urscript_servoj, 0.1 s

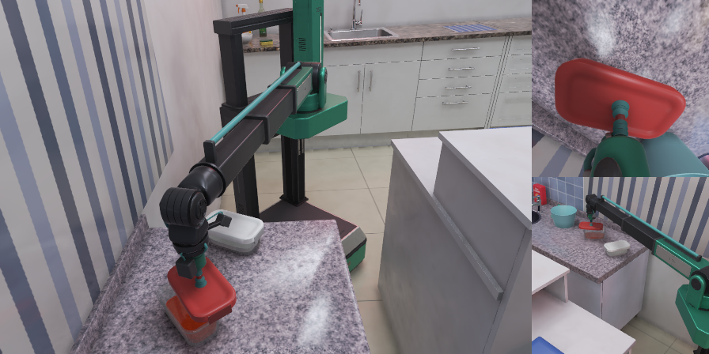R joints 62 92 262 274 1 -92 6, 530 -892 110, 1 2 -100, 93 37 1, 0. Torso joints 532. Camera 1052 -1168 673, -64 59 -49, 70 71 -6
servoj([1.0799, 1.6008, 0.262, 0.274, 0.0136, -1.6113, 0.1092])
rq_move(255)
set_torso([0.532])

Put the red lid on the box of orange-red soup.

servoj([1.1054, 1.5878, 0.266, 0.278, 0.0036, -1.5973, 0.0205])
